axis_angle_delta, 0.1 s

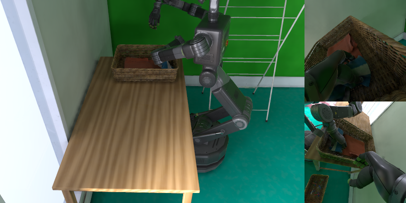R 515 -294 242, 0 -8 -100, -3 100 -8, 55, tips 15 12 125, 21 82 126, 4 82 126, -13 82 122, -27 84 109. L 391 -131 38, 13 -6 -99, -92 -38 -9, 66, tips 16 -13 127, 20 -91 127, 4 -97 126, -12 -96 122, -28 -97 106. Base. Camera -276 1598 1080, 32 -72 -62, -92 -40 0

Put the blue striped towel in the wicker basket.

right position: 0.0 0.0 -0.1; rotation: -0.97 0.23 -0.10 0.1; gripper: 5.5; thumb: 0.0 0.1 0.0; index: 0.0 0.0 0.0; middle: 0.0 0.0 0.0; ring: 0.0 0.0 0.0; little: 0.0 0.0 0.0
left position: 0.0 0.0 -0.1; rotation: -0.66 -0.28 0.69 0.1; gripper: 6.2; thumb: 0.0 -0.3 -0.1; index: 0.0 0.1 0.0; middle: 0.0 0.2 0.0; ring: 0.0 0.2 0.0; little: 0.0 0.2 0.1
base: 0.0 0.0 0.0
